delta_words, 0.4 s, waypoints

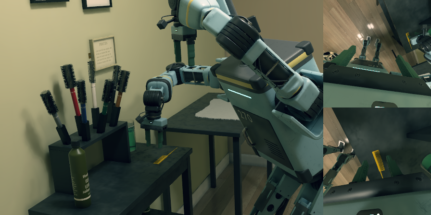R -74 603 1706, -4 100 -1, -86 -4 51, 50. L 66 202 1426, 0 100 0, -32 0 95, 110. Camera 695, -2 25 97, 100 7 0

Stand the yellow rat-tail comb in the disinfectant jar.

R right 11 down 55 away 19 tipaway 1 ccw 4 tipright 3 L right 0
